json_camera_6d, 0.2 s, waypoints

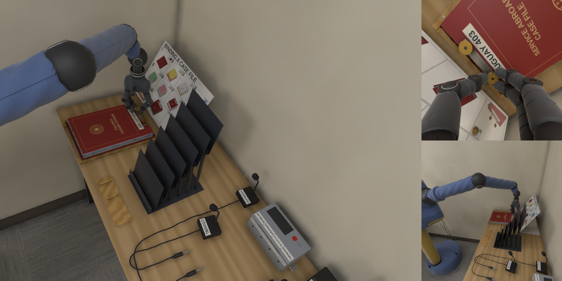R -332 -150 1361, -18 66 73, -97 -25 -1, 11, tips 0 -19 176, 15 15 178, -15 15 178. Base. Camera 1014, 18 -66 -73
{"arm": {"position": [-0.332, -0.150, 1.361], "rotation": [-0.173, 0.705, -0.688, -0.968, -0.251, -0.014], "gripper": 0.011, "thumb": [0.000, -0.019, 0.176], "index": [0.015, 0.015, 0.178], "middle": [-0.015, 0.015, 0.178]}, "base": [0.000, 0.000, 0.000]}

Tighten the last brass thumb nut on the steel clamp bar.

{"arm": {"position": [-0.333, -0.153, 1.361], "rotation": [-0.580, 0.524, -0.623, -0.793, -0.538, 0.285], "gripper": 0.001, "thumb": [0.000, -0.005, 0.170], "index": [0.015, 0.005, 0.173], "middle": [-0.015, 0.005, 0.173]}, "base": [0.000, 0.000, 0.000]}
